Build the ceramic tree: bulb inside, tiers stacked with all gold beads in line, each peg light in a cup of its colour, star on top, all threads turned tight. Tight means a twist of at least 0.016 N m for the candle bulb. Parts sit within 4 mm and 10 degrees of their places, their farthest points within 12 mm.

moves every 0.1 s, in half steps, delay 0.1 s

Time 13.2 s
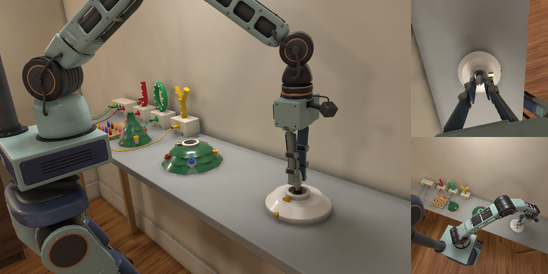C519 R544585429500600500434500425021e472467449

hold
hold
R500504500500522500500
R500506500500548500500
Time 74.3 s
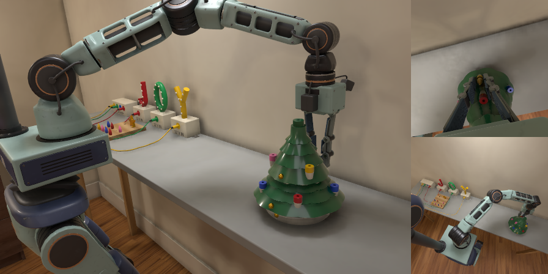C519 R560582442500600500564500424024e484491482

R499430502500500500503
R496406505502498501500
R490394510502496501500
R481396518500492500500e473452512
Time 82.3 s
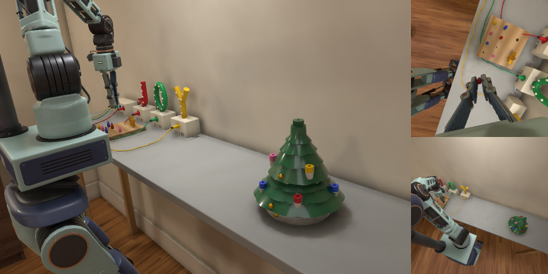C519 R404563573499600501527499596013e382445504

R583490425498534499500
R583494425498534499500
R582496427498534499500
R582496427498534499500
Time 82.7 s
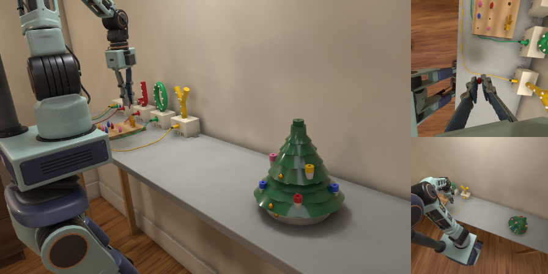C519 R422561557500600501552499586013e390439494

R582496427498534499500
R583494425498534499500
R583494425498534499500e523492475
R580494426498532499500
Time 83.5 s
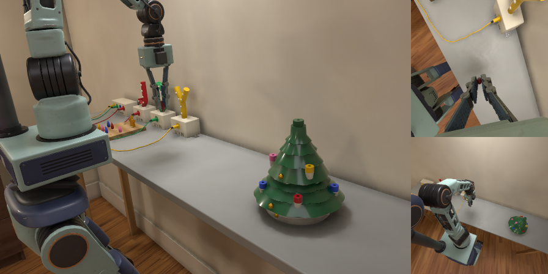C519 R458558524500600501587500549013e403434481

R582494427498532499500
R582494427498534499500
R583494425498534499500
R583494425498534499500e534518550
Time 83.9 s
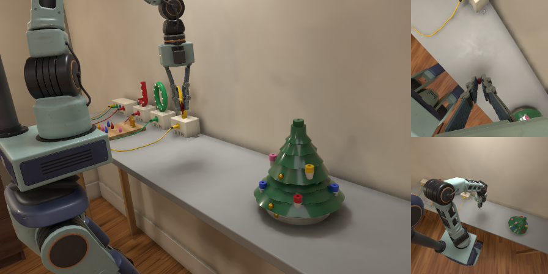C519 R476557508499600501597500525013e407436485

R583494425498534499500
R583494425498534499500
R583494425498532499500
R583494425498534499500
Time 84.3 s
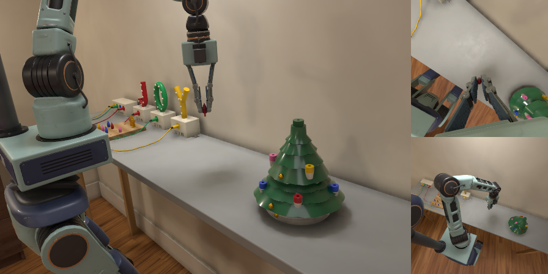C519 R494556491499600500600501499013e417440495

R582496427498534499500
R583494425500534497500
R583494423500534497500
R581494424498534499500
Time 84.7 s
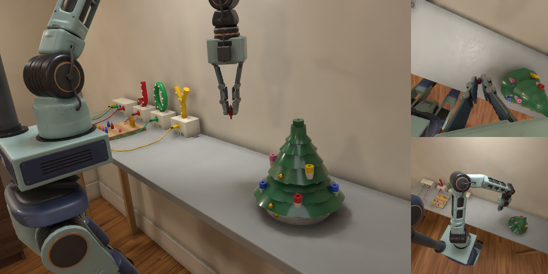C519 R513555475500600500596500473013e435447500

R582494427498534499500
R582494427500532497500
R581494424500534497500
R581494424500534497500e582556465
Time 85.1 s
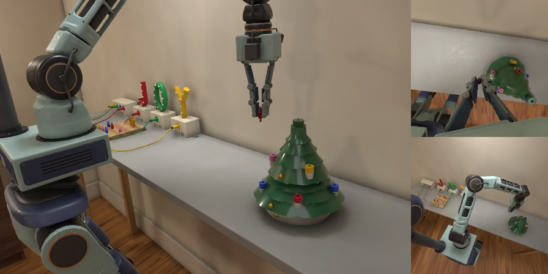C519 R531553459499600500586501450013e453457497

R582496427501534498500e578560457
R580500429500534497500
R578504429500532497500
R559518445500524497500
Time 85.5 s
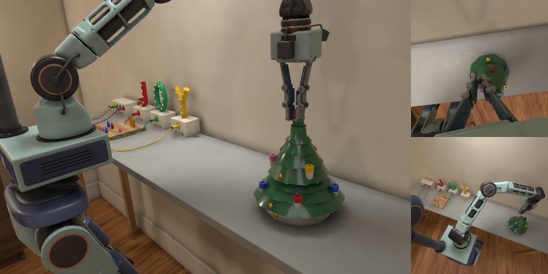C519 R548553442499600500570501429013e471470487

R533538472500512497500
R512542492498504499500
R502534501
R500522500
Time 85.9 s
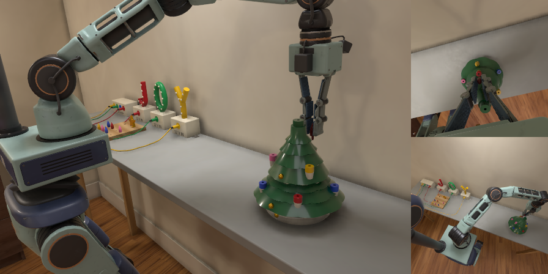C519 R555560437499600500564500423013e479479479

hold
hold
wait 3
R500500503
R503500505
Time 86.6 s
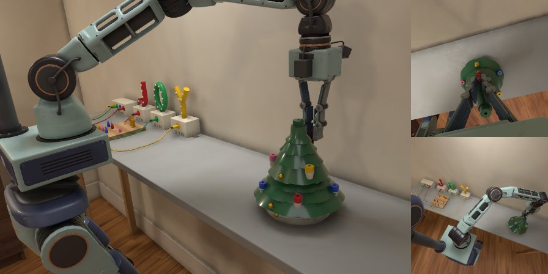C519 R555562437500600500564500423013e479480480

R505502507
R502506504
R499510502
R500510500
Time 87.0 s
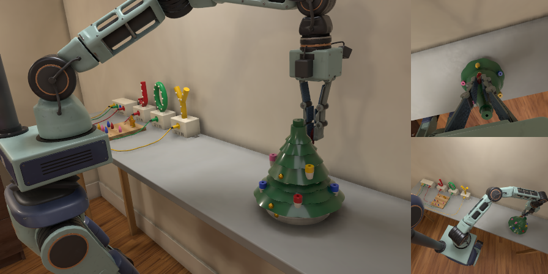C519 R555563438500600500564500423013e480480480

R500510500
R500510500
R500510500
R500510500
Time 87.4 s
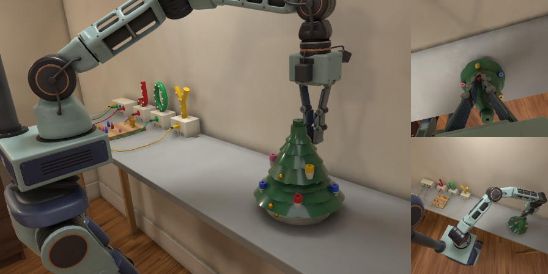C519 R555565438500600500564500423013e480481480

R500510500
R500512500
hold
R500504500
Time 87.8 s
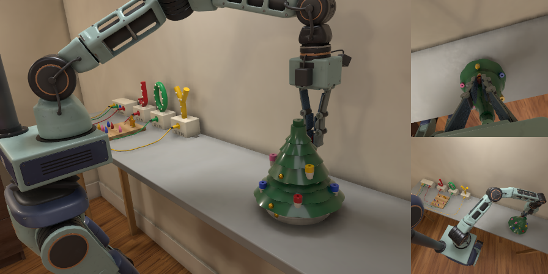C519 R555567438500600500564500423013e480482481

hold
hold
R500500500501500498510
hold
R500500500500500500500
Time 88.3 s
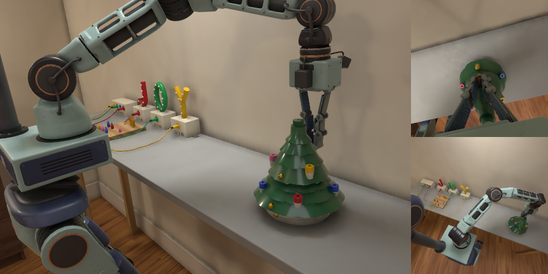C519 R555568438500600500564500423013e480481481

hold
hold
hold
R500482500500500500503
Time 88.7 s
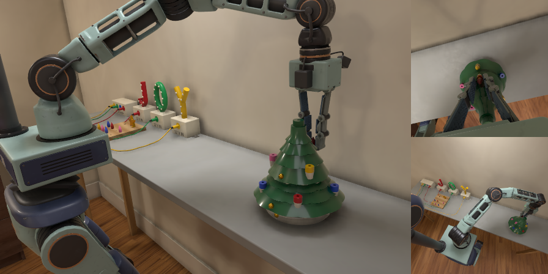C519 R555568438500600500564500423023e480482481

R500462500
R497432503
R492410507500498500500e483468499
R485400519500492500500e475462508
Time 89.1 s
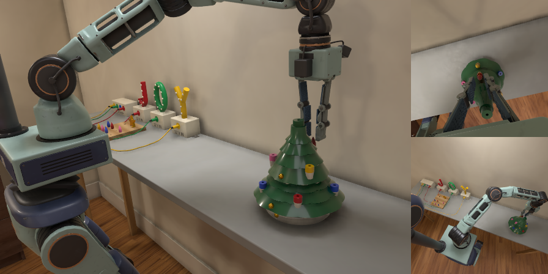C519 R555560438500600500564500423026e479478480

R474412533500486500500
R455452553500478500500
R441496571500470503500
R436520577500468503500
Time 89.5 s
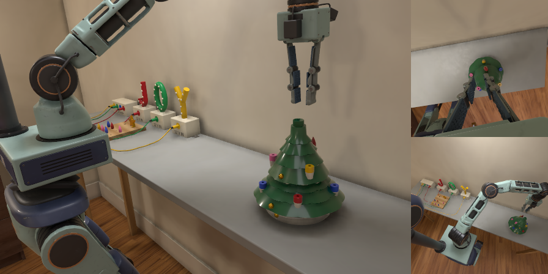C519 R549542445501600500572499431026e470468485

R432530579499468502500
R427530575500468500500
R426528576500466500500e429464541
R426522576500468503500
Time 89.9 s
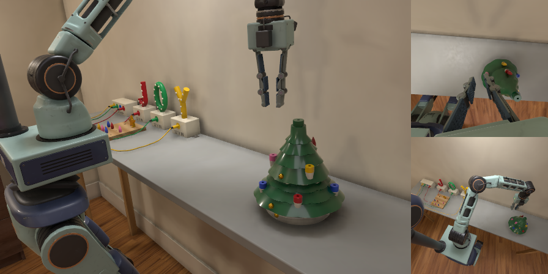C519 R534548462501600500587499450026e455458496

R426518576500468503500
R424516575500468503500
R423514574500468500500
R422514576500468500500
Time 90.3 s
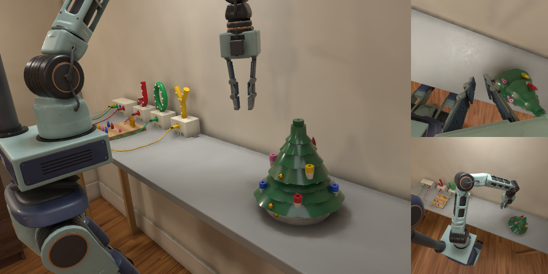C519 R517552479500600500596500473026e438450501

R422512576500468503500
R424512575500470503500
R424514575502470501500
R422514576502468501500
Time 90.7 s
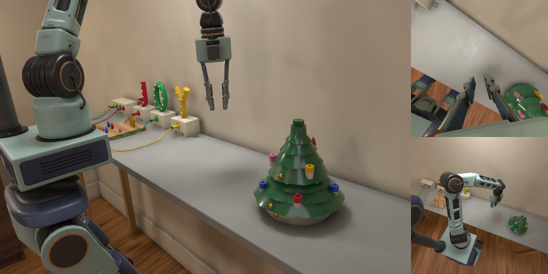C519 R500555495501600500600499497026e423443500

R423512574499468502500e450486488
R424512575499470502500e453490491
R423514577502468501500e462490487
R424514572502468501500
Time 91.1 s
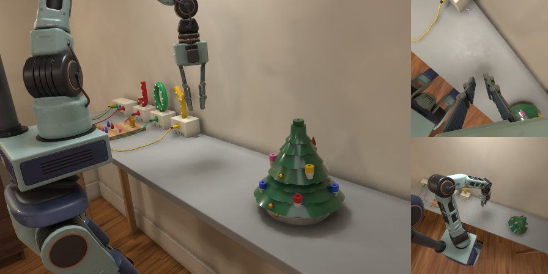C519 R483558512501600499598499522026e411440496

R423512574502468501500
R423512577502468501500
R422514576500470503500
R423514574502470501500
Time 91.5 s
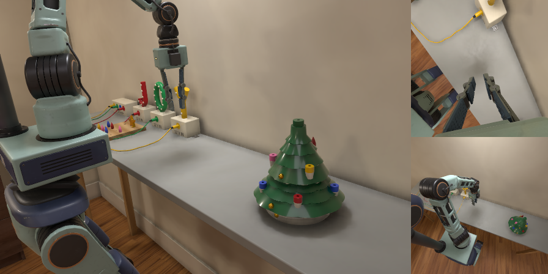C519 R466561528501600500589499545026e404438494

R424512575502468501500
R424512572500468500500
R423514577500468500500
R423512577502468501500e470516527
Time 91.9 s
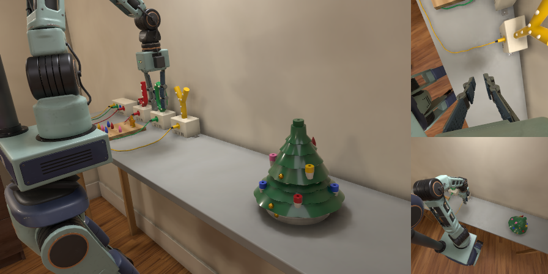C519 R449564545501600499576500565026e398440498

R423512574502468501500
R424514572502470501500
R426514574502470501500
R423514577502468501500
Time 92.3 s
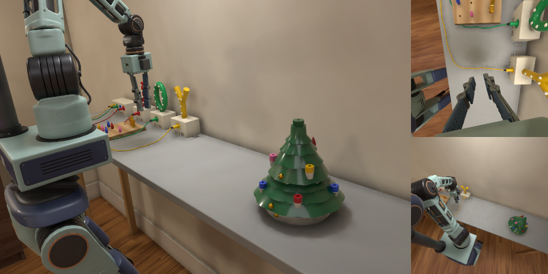C519 R432567561501600500558500581026e391444504

R422512576502468501500
R423514574502468501500
R426518574502470501500
R426526574502470501500e469540542
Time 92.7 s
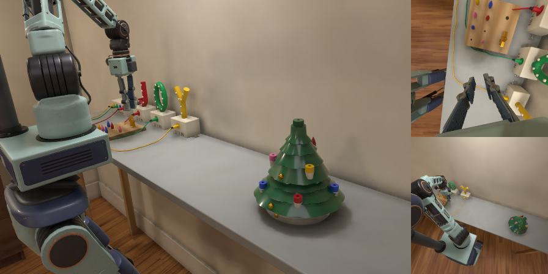C519 R415570578501600500537500593026e386449512

R429532569502470501500
R441540558502476501500
R460542540502484501500
R480536522502490501500
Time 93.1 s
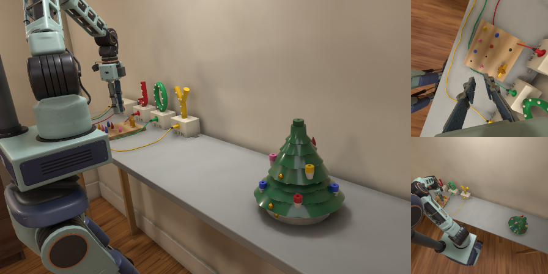C519 R399577592500600499516501599026e380459522

R494524508
R499514502
hold
hold
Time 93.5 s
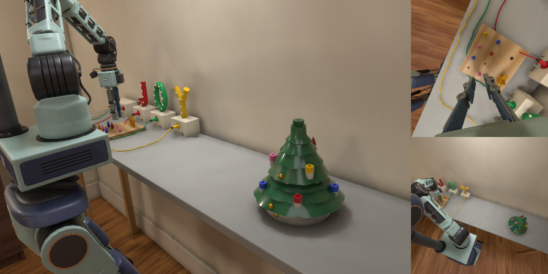C519 R396583595500600500512500599026e379463525

hold
hold
R501516498
R501536498
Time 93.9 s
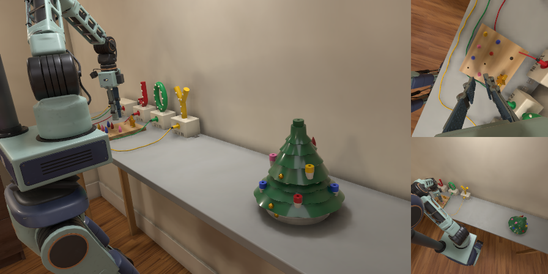C519 R396583595500600500512500599026e379463525

R503552500
R502556501
R500546500501500498500
R500528500
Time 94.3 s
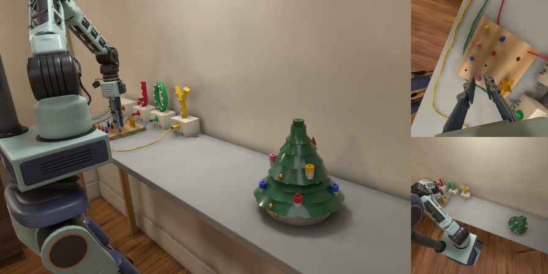C519 R397594595500600500512500599026e379468530

R498514499
hold
hold
hold
R502500501500500500483
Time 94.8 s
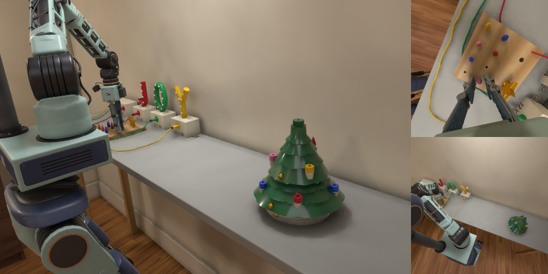C519 R397597595500600500512500599026e378469531

hold
R500500500
hold
hold
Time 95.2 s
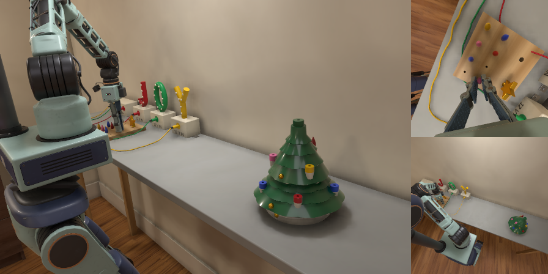C519 R397597595500600500512500599013e379470531

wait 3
R500490500
R500474500
R509450489500502500500
R523428475500504500500
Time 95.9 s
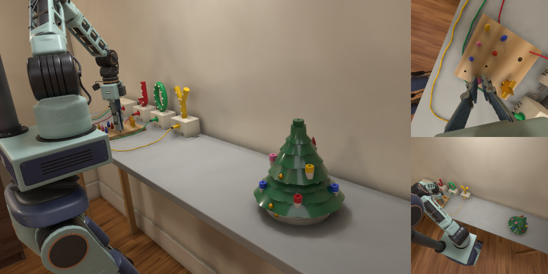C519 R397594595500600501512499599013e379468530

R539428457499508502500
R558444437497514500500
R569466427498516499500
R574478424498516499500e524460460
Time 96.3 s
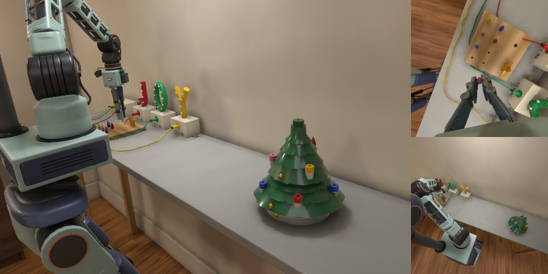C519 R405580586500600501518499598013e383456520

R575488422497516500500e526468467
R574494421497516500500e531472468
R577496420500516500500e532474469
R577496420500516500500e532476469
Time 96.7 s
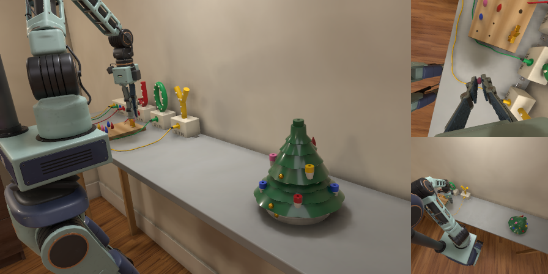C519 R422577569500600500530500595013e390448511

R577496420498516499500
R575496419498518499500
R575496419498516499500
R575496419498516499500
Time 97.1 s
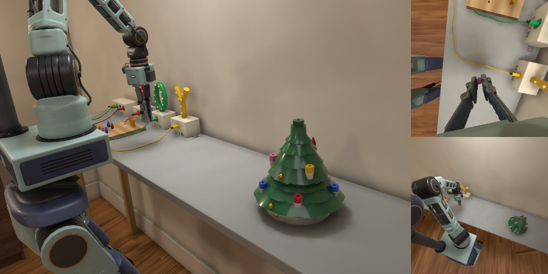C519 R438576551500600501542499591013e397443504

R575496422498516499500
R575496422498516499500
R577496420498518499500
R576496418498518499500
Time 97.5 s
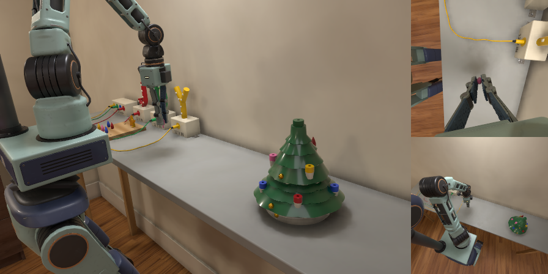C519 R455575534500600501553499585013e406441499

R574496421498516499500
R577496420498516499500
R577496420498516499500e539508506
R578496419498516499500e542510508
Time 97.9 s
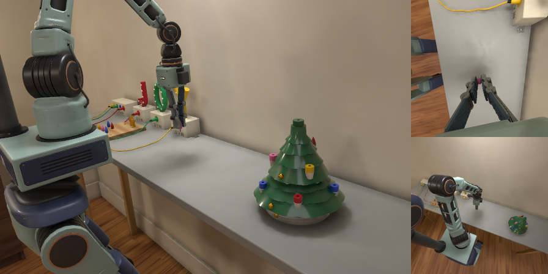C519 R472574516500600501563499577013e414440497

R575496419498516499500e547512505
R575496419500518500500e552516503
R575496419498516499500
R577496420498516499500
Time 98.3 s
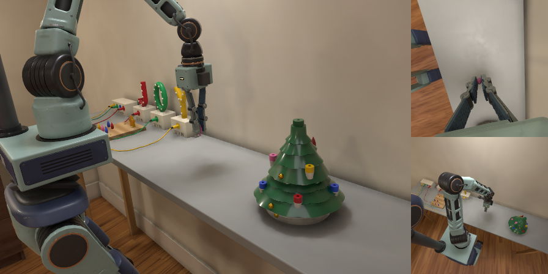C519 R488573498500600501573500569013e425443498

R577496420498516499500
R576496418498516499500
R575496419498516499500
R575496419500518500500
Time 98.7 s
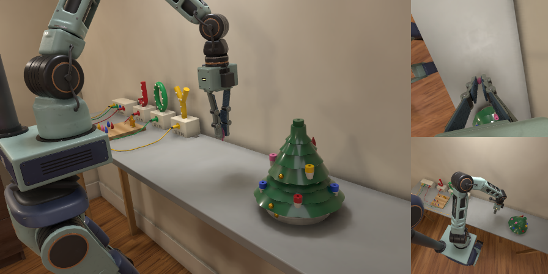C519 R505572481500600500580500559013e438448497

R574496421500518500500
R575498422500516497500
R574500424500514497500
R563504430498514499500
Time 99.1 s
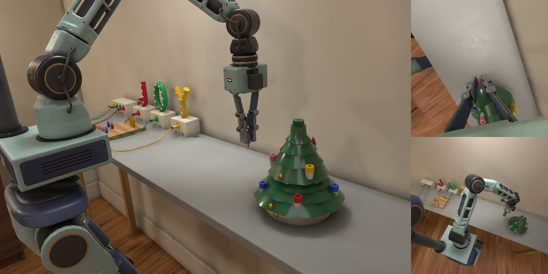C519 R522571463500600501588500548013e454455493

R555508441498512499500e551538482
R543512455500510497500e541534484
R529514470500506497500
R517516483498504499500
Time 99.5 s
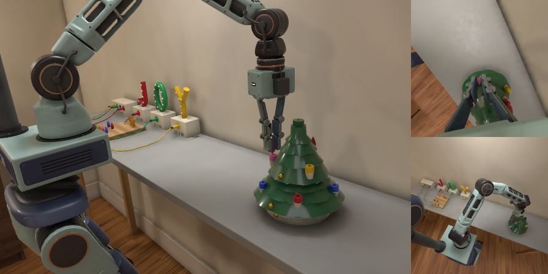C519 R534573450500600500592500540013e466464488

R506514492
R503508500
R500502500
hold
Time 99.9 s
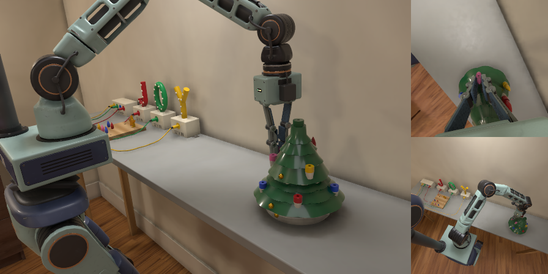C519 R537576447500600500592500538013e468467487

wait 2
R499502502
R496502502
R496506502
R497508500
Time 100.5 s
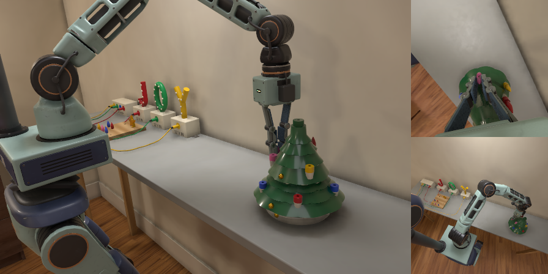C519 R536576447500600500592500538013e468466487

R500510500
R500510500
R500510500
R500510500
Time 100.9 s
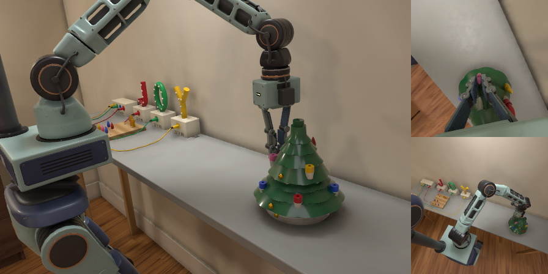C519 R536579448500600500592500538013e469467487

R500510500
R500510500
R500512500
R500512500
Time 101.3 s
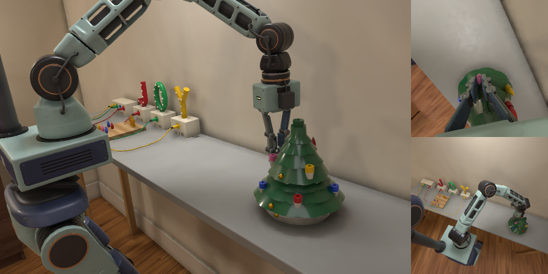C519 R536581448500600500592500538013e470468487

R500508500
hold
hold
R500502500502500501510
